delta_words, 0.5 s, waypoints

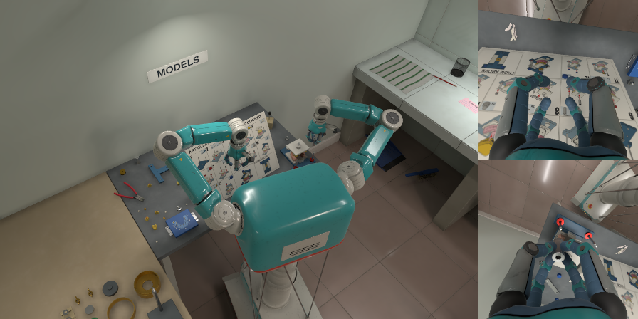R 375 1322 1238, 1 100 0, -97 1 -24, 12, tips 0 -13 123, 13 0 123, 0 13 123, -13 0 123. L 10 1296 1065, 0 100 0, -7 0 -100, 38, tips 0 26 123, 26 0 123, 0 -26 123, -26 0 123. Base. Camera 1474, 1 77 64, 100 -2 0

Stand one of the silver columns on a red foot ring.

R right 4 down 14 near 7 cw 1 close 12t500511494i482500490m500482490r517500490 L right 0 open 1t500500500i501500500r500500500 B500500500
